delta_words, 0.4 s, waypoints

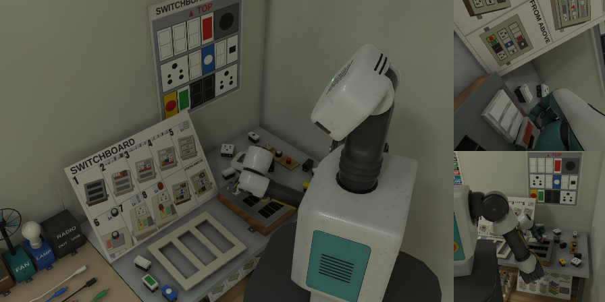R 74 985 1090, 33 89 31, -67 0 74, 25, tips 13 19 124, 15 73 125, 6 45 63, -10 43 56, -22 42 51. Base. Camera 1051, 0 63 78, 100 0 0

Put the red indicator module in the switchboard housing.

R right 1 down 2 ccw 1 close 15t504519496i502482495m500500500r500500500l500500500 B500500501
